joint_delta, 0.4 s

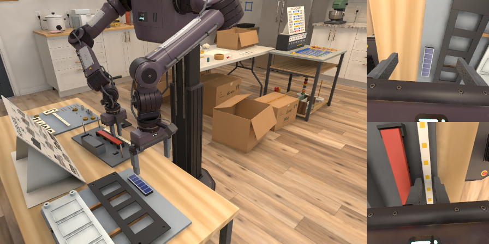R joints 52 20 -101 83 -60 -32 59, 349 -45 28, 0 0 -100, -100 2 0, 22. L joints 84 54 -115 78 -60 3 21, 499 380 156, 0 0 -100, 100 -7 0, 110. Torso joints 851. Base. Camera 913 873 618, -67 -59 -46, -66 76 -1

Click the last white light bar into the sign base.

R542561518600441506551500 L501500500501499499501500 B500500500
